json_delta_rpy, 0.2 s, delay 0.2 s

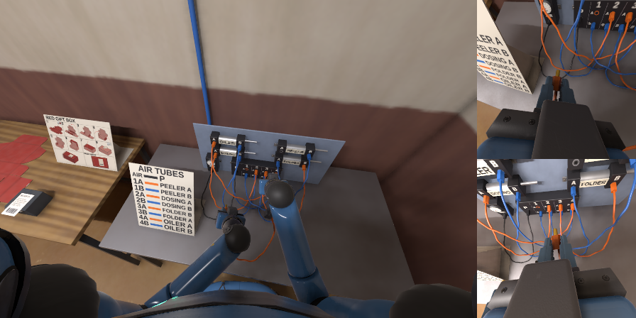R 499 -99 1086, 64 0 -77, 0 -100 0, 16. L 402 67 1010, 65 24 -73, 0 -95 -31, 16. Base. Camera 104 6 1722, 63 3 -78, 4 -100 0

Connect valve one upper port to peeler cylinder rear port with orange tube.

{"right": {"grip": 0.00}, "left": {"grip": 0.00}, "base": {"forward": 13.1, "left": -2.6, "turn_left": -2.4}}
